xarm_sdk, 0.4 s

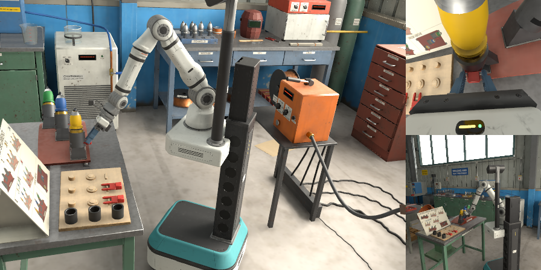R 446 405 95, 37 55 -75, 58 -77 -28, 37. Base. Camera -521 1813 999, 26 -85 -45, -94 -33 8
arm.set_servo_cartesian([445.9, 405.3, 94.8, -159.9, -36.9, 24.7])
arm.set_gripper_position(286)
base.move(0.0, 0.0, 0.0)

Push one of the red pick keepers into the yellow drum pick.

arm.set_servo_cartesian([446.8, 405.7, 94.1, -159.9, -36.9, 24.7])
arm.set_gripper_position(390)
base.move(0.1, 0.0, 0.0)
